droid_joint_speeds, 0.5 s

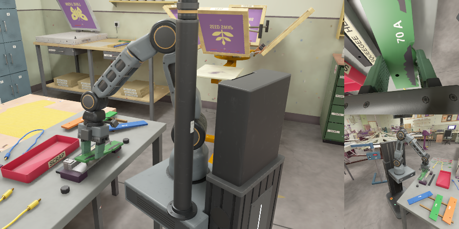R joints -34 7 130 18 41 -89, 319 222 73, -7 19 -98, -94 -34 0, 46. Torso joints 461. Base. Camera -509 685 586, 64 -67 -37, -72 -69 1

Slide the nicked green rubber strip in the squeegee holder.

[-0.01, 0.05, -0.04, -0.04, -0.02, 0.14, 0.59, 0.000, 0.000, 0.000, 0.000]
